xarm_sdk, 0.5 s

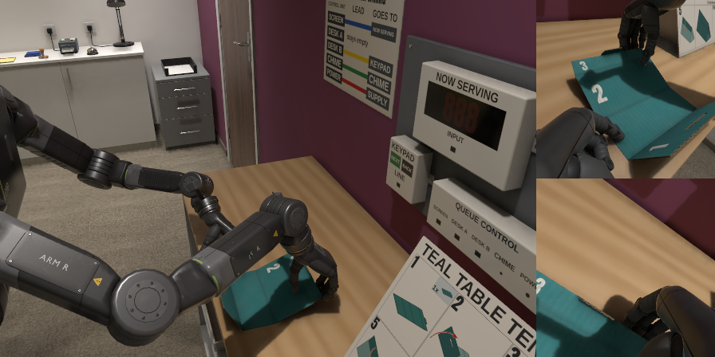R 613 -188 43, -22 8 -97, 97 -9 -23, 34, tips 15 22 124, 21 71 125, 4 72 125, -13 72 122, -28 74 109. L 460 -22 19, -41 -60 -69, -88 46 12, 68, tips 15 12 123, 16 -98 126, 6 -43 74, -10 -40 67, -21 -39 60. Base. Camera 305 -856 695, 29 84 -46, 94 -34 -3
right.set_servo_cartesian([612.6, -188.4, 42.7, -166.8, -3.6, 83.8])
right.set_gripper_position(302)
right.move_thumb(14.9, 22.4, 124.3)
right.move_index(21.0, 71.3, 125.3)
right.move_middle(3.9, 71.7, 125.1)
right.move_ring(-12.5, 71.5, 122.0)
right.move_little(-28.0, 73.9, 109.3)
left.set_servo_cartesian([460.4, -21.7, 19.4, 170.2, -45.4, -110.7])
left.set_gripper_position(601)
left.move_thumb(15.1, 12.2, 123.0)
left.move_index(15.6, -97.8, 125.8)
left.move_middle(6.1, -43.5, 74.3)
left.move_ring(-9.6, -40.0, 66.5)
left.move_little(-20.9, -39.2, 59.8)
base.move(0.0, 0.0, 0.0)

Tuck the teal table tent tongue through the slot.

right.set_servo_cartesian([553.2, -183.2, 97.3, -179.5, -4.0, 84.5])
right.set_gripper_position(301)
right.move_thumb(15.1, 22.5, 124.3)
right.move_index(21.0, 71.5, 125.3)
right.move_middle(3.9, 71.8, 125.1)
right.move_ring(-12.5, 71.6, 122.0)
right.move_little(-27.9, 73.7, 109.2)
left.set_servo_cartesian([457.3, -21.3, 12.5, 167.9, -45.0, -109.2])
left.set_gripper_position(594)
left.move_thumb(15.0, 12.0, 123.1)
left.move_index(11.5, -96.4, 125.1)
left.move_middle(6.1, -43.5, 74.2)
left.move_ring(-9.7, -40.0, 66.0)
left.move_little(-20.7, -39.3, 59.7)
base.move(0.1, 0.0, 0.0)
